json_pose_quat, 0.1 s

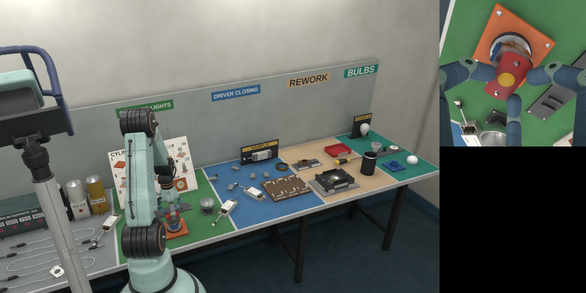R 328 -135 93, -7 1 -100, 100 2 -7, 35, tips 0 -28 134, 20 13 132, -20 13 132. Base. Camera -834 -16 1082, 83 -26 -49, -33 -94 -5
{"arm": {"position": [0.328, -0.135, 0.093], "rotation": [0.030, -0.701, -0.712, 0.021], "gripper": 0.035, "thumb": [0.000, -0.028, 0.134], "index": [0.020, 0.013, 0.132], "middle": [-0.020, 0.013, 0.132]}, "base": [0.000, 0.000, 0.000]}

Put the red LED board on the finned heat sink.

{"arm": {"position": [0.328, -0.135, 0.086], "gripper": 0.033, "thumb": [0.000, -0.025, 0.132], "index": [0.021, 0.012, 0.132], "middle": [-0.021, 0.012, 0.132]}}
